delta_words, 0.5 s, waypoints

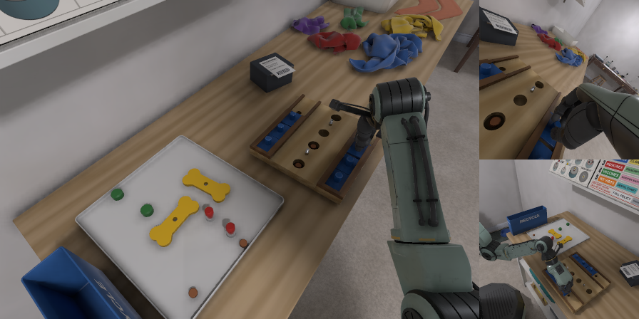R 314 514 467, 0 100 0, 55 0 84, 9, tips 19 42 148, 31 71 150, 8 70 150, -13 52 68. Base. Camera 573, -2 78 63, 100 3 0

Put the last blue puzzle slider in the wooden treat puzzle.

R left 3 near 2 tipaway 0 close 9t501506498i499497499m501497499r500500500 B500500500
